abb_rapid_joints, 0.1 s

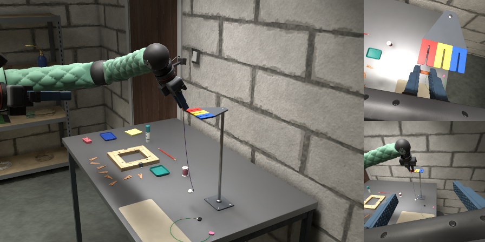R joints 49 40 -14 131 -113 65 3, 690 -165 1365, 67 73 -16, 74 -64 20, 110. L joints 91 38 -73 89 -121 105 82, 937 264 1224, 38 31 -87, 64 -77 0, 18. Torso joints 701. Camera 1146 -1001 1619, -16 93 -33, 99 17 1
T_ROB_R: MoveAbsJ [48.8,40.4,-14.2,131.3,-112.9,65.1,3.3], vmax, fine, tool0;
T_ROB_R: g_MoveTo 110.0;
T_ROB_L: MoveAbsJ [90.7,38.1,-73.3,89.2,-120.7,104.9,82.2], vmax, fine, tool0;
T_ROB_L: g_MoveTo 18.4;
Set_torso [700.6];

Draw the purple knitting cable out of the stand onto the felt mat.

T_ROB_R: MoveAbsJ [48.2,40.4,-14.1,131.5,-113.1,64.8,3.1], vmax, fine, tool0;
T_ROB_L: MoveAbsJ [91.2,37.4,-74.5,91.5,-119.2,105.8,85.5], vmax, fine, tool0;
T_ROB_L: g_MoveTo 0.0;
Set_torso [704.9];
